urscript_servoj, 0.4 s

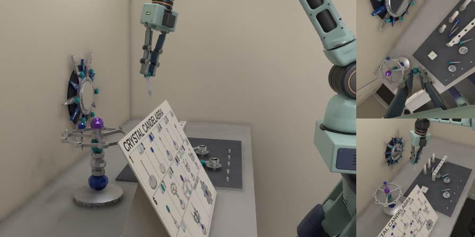R joints -10 27 -19 74 20 73 21, 615 22 1137, 16 17 -97, -51 -83 -23, 18. Torso joints 354. Base. Camera 338 1184 1268, 15 -96 -23, -99 -16 2
servoj([-0.1705, 0.4718, -0.3310, 1.2929, 0.3564, 1.2680, 0.3599])
rq_move(221)
set_torso([0.354])
set_base([0.000, 0.000, 0.0000])

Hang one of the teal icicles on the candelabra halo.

servoj([-0.3254, 0.5628, -0.2936, 1.1552, 0.2381, 1.1677, 0.3749])
rq_move(231)
set_base([0.000, 0.000, 0.0001])
